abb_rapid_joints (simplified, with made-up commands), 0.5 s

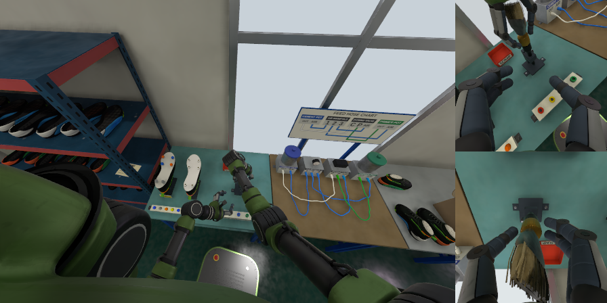R joints -37 30 56 -37 -101 -70, 546 52 177, 0 1 -100, -25 97 1, 42, tips 0 -30 146, 12 29 147, -12 29 146. L joints 0 -32 117 49 -72 19, 390 103 211, 77 -28 -57, -52 -79 -32, 59, tips 0 39 146, 12 -37 146, -12 -37 146. Torso joints 825. Base. Camera 105 22 1023, 59 17 -79, 27 -96 0
T_ROB_R: MoveAbsJ [-37.1,30.3,56.0,-36.8,-101.0,-70.0], v10, fine, tool0;
T_ROB_R: g_MoveTo 42.3;
T_ROB_R: Set_thumb [0.0,-30.3,145.7];
T_ROB_R: Set_index [11.5,29.1,146.8];
T_ROB_R: Set_middle [-11.5,29.1,146.5];
T_ROB_L: MoveAbsJ [-0.4,-31.7,117.0,49.1,-71.7,18.7], v10, fine, tool0;
T_ROB_L: g_MoveTo 59.3;
T_ROB_L: Set_thumb [0.0,39.0,145.6];
T_ROB_L: Set_index [11.5,-37.3,146.4];
T_ROB_L: Set_middle [-11.5,-37.3,146.4];
Set_torso [824.5];
Set_base [0.0,0.0,0.0];

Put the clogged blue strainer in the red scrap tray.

T_ROB_R: MoveAbsJ [-30.7,43.9,31.8,-2.0,-115.6,-3.5], v300, fine, tool0;
T_ROB_R: g_MoveTo 42.1;
T_ROB_R: Set_thumb [0.0,-30.1,145.6];
T_ROB_R: Set_index [11.5,28.9,146.9];
T_ROB_R: Set_middle [-11.5,28.7,146.4];
T_ROB_L: MoveAbsJ [-0.4,-31.8,117.1,49.2,-71.7,18.7], v10, fine, tool0;
T_ROB_L: g_MoveTo 60.0;
T_ROB_L: Set_thumb [0.0,39.6,145.4];
T_ROB_L: Set_index [11.5,-37.7,146.0];
T_ROB_L: Set_middle [-11.5,-37.7,146.0];
Set_base [-0.1,0.0,0.0];
